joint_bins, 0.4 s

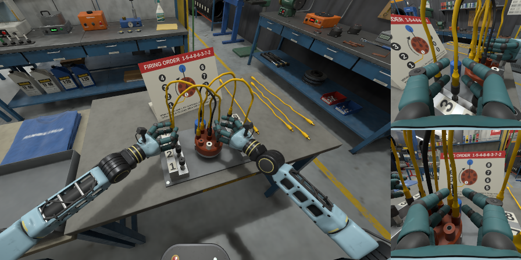R joints 3 39 -27 114 59 -8 68, 538 -99 161, 78 62 -3, 62 -78 -1, 21, tips 19 -18 131, 19 19 131, -19 19 131, -19 -19 131. L joints 3 49 -32 122 29 -8 104, 502 88 162, 74 -67 -9, -67 -74 2, 21, tips 19 19 131, 19 -18 131, -19 -19 131, -19 19 131. Torso joints 754. Base. Head 0 49. Camera 131 0 591, 66 0 -75, 0 -100 0

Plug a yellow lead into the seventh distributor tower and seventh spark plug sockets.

82 180 161 168 145 141 141 49 128 128 128 128 128 128 128 128 128 128 128 128 77 172 176 162 139 139 141 49 128 128 128 128 128 128 128 129 128 128 128 128 128 128 128 128 128 128
